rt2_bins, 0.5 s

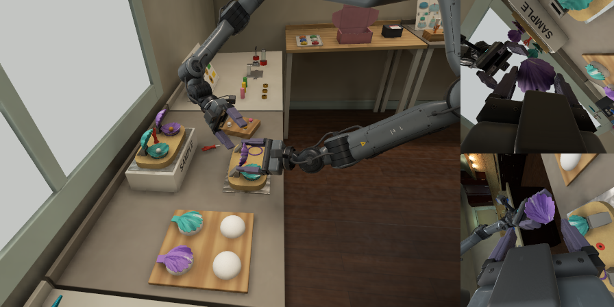R 461 49 204, -25 87 -42, 33 -33 -88, 94. L 464 117 167, 70 -70 -17, 51 64 -57, 76. Base. Camera 716 748 690, -25 -76 -60, -93 37 -8

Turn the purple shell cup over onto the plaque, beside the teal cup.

0 128 128 128 128 128 128 0 115 114 137 138 60 119 56 128 128 128
